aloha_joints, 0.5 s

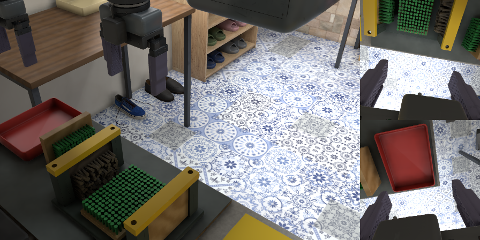R joints -22 126 13 128 -59 18 144, 364 -378 1109, 0 0 -100, 0 -100 0, 94. L joints 132 2 -110 117 -54 29 -154, 329 -40 1156, 0 0 -100, 0 -100 0, 94. Torso joints 501. Base. Camera 725 385 1488, -62 -51 -60, -63 77 -1
[2.301, 0.038, -1.927, 2.040, -0.945, 0.512, -2.680, 1.00, -0.378, 2.196, 0.220, 2.241, -1.030, 0.309, 2.518, 1.00, 0.501, 0.000, 0.000, 0.000]

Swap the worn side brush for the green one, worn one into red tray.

[2.130, -0.189, -2.047, 1.761, -0.893, 0.432, -2.744, 0.55, -0.690, 2.314, 0.420, 2.267, -0.908, 0.175, 2.738, 0.44, 0.502, 0.000, 0.000, 0.000]
